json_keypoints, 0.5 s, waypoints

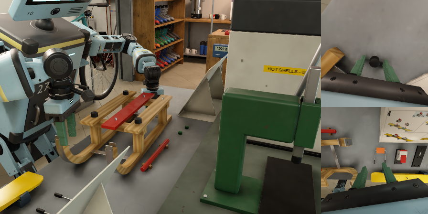R 452 -337 1052, 1 1 -100, 24 -97 -1, 43. L 369 405 834, 0 0 -100, 79 61 0, 50. Base. Camera 972 -900 1436, -36 85 -38, 92 40 1
{"right": {"points": [450.4, -337.9, 1172.1, 444.2, -306.2, 1052.3, 459.4, -367.0, 1051.9]}, "left": {"points": [369.0, 405.4, 954.3, 396.7, 426.6, 834.3, 341.6, 383.9, 834.2]}, "base": [0.0, 0.0, 0.000]}

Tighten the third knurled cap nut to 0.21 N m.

{"right": {"points": [450.2, -338.0, 1172.1, 443.6, -304.9, 1052.4, 459.5, -368.7, 1051.9]}, "left": {"points": [368.9, 405.4, 954.3, 377.1, 411.4, 834.3, 361.3, 399.1, 834.3]}, "base": [-0.1, 0.0, 0.000]}
